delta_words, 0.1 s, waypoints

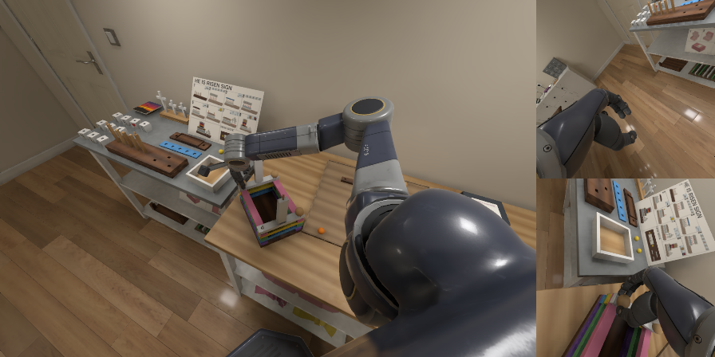R -95 537 490, 19 98 -5, -40 13 91, 19, tips 15 30 124, 25 62 125, 8 67 126, -11 43 56, -22 42 51. L -537 406 -22, 0 100 0, 70 0 -72, 32, tips 15 -23 124, 23 -70 125, 7 -70 125, -10 -40 66, -22 -39 59. Base. Head -34 46. Camera 656, 0 72 69, 100 0 0

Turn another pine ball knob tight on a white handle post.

R right 1 near 1 ccw 1 open 7t500496500i500504500m500504500r500500500l501500500 L left 1 tipaway 0 open 1t500501500i500500500m500500500r500499499l501500499 B500500500 E503499
